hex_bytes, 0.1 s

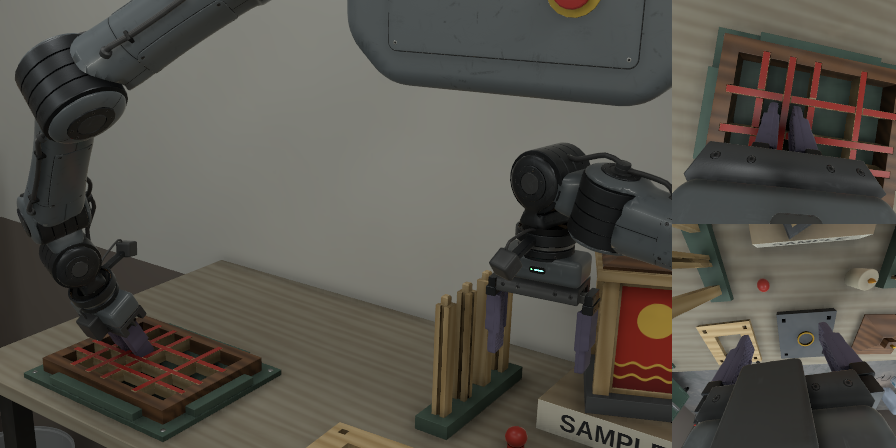R 237 483 999, 0 100 0, 86 0 -51, 94. L -303 630 1305, 31 86 40, 79 0 -61, 19. Base. Camera 660, 0 31 95, 100 0 0

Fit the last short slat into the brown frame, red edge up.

8008008008008008000008187FE7CD800800800CC2800800800
